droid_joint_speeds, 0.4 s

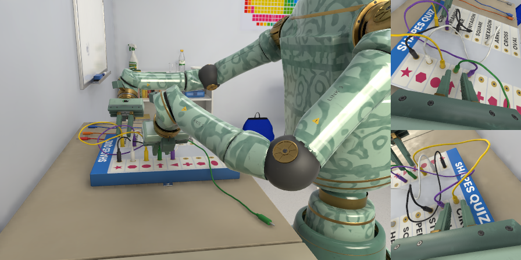R joints 62 35 -39 56 124 -98 -49, 619 -255 73, 9 70 -71, 99 -14 -1, 22. L joints 54 15 -55 92 85 -77 -7, 508 -66 74, 10 -69 -71, -99 -14 -1, 22. Torso joints 262. Base. Camera 540 781 359, -14 -95 -26, -99 14 1

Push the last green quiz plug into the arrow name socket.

[0.24, 0.45, -0.21, 1.10, -0.21, 0.08, 1.42, 0.80, 0.24, 0.48, 0.20, 0.27, 0.63, -0.29, 0.06, 0.80, 0.000, 0.000, 0.000, 0.000]
